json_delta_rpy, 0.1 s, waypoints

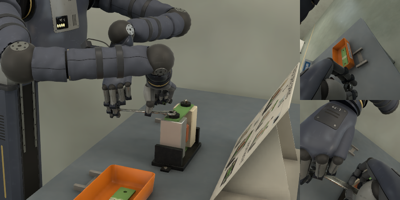R 506 -128 138, -15 5 -99, -33 94 10, 3, tips 17 33 106, 18 57 108, 6 45 65, -10 42 57, -22 41 52. L 418 -161 136, 13 5 -99, -33 94 0, 5, tips 15 -36 124, 24 -56 126, 6 -57 126, -10 -41 65, -21 -39 58. Base. Camera 1103 -1195 585, -46 83 -32, 87 50 3

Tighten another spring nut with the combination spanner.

{"right": {"position": {"x": 2.6, "y": -0.9, "z": 0.1}, "rotation": {"roll": 0.0, "pitch": 0.0, "yaw": 1.0}, "grip": 0.00, "thumb": {"thumb_x": -1.4, "thumb_y": 2.3, "thumb_z": -2.4}, "index": {"index_x": 0.2, "index_y": -4.4, "index_z": -1.9}, "ring": {"ring_x": -0.1, "ring_y": -0.7, "ring_z": 0.4}, "little": {"little_x": 0.3, "little_y": 0.0, "little_z": 0.0}}, "left": {"position": {"x": 2.6, "y": -0.9, "z": 0.0}, "rotation": {"roll": 0.0, "pitch": 0.0, "yaw": 1.5}, "grip": 0.02, "thumb": {"thumb_x": 0.4, "thumb_y": -2.5, "thumb_z": 0.0}, "index": {"index_x": -0.1, "index_y": -0.8, "index_z": 0.1}, "middle": {"middle_x": -0.1, "middle_y": 1.6, "middle_z": -0.7}, "ring": {"ring_x": -0.1, "ring_y": 0.0, "ring_z": -0.7}, "little": {"little_x": 0.7, "little_y": -0.1, "little_z": -1.1}}}
